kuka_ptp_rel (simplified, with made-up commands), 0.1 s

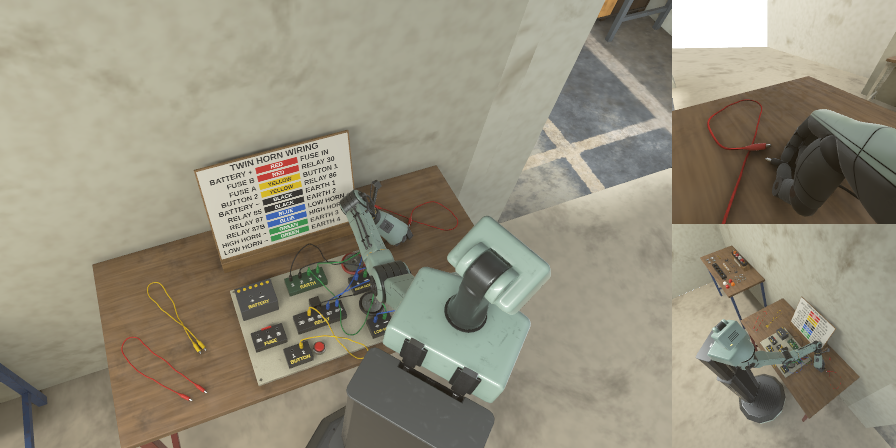R joints -46 37 45 -40 -96 154, 612 311 -2, 47 -1 -88, -12 -99 -5, 0, tips 22 43 128, 25 66 131, 8 52 84, -13 48 74. Torso joints 690. Base. Camera -411 11 1574, 49 26 -83, 51 -86 3

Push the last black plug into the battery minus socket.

PTP_REL {A1 -0.03, A2 -0.25, A3 1.03, A4 -0.06, A5 -0.60, A6 -0.48}
GRIP(0.1)
SET_thumb({thumb_x 0.2, thumb_y -1.2, thumb_z -0.1})
SET_middle({middle_x 0.0, middle_y 0.1, middle_z -1.4})
SET_ring({ring_x 0.0, ring_y 1.0, ring_z -1.1})
